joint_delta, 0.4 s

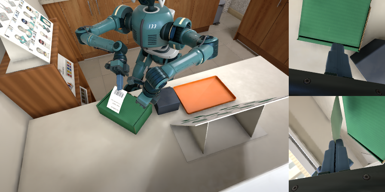R joints 94 12 -86 100 -143 62 -5, 546 122 170, 76 47 -45, -51 1 -86, 0. L joints 116 40 -113 64 -53 88 -71, 561 263 151, -1 -31 -95, -100 3 0, 0. Torso joints 222. Base. Camera 895 500 717, -52 -36 -78, -52 85 -4

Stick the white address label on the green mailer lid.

R480508492515473493514499 L488444504471494497524500
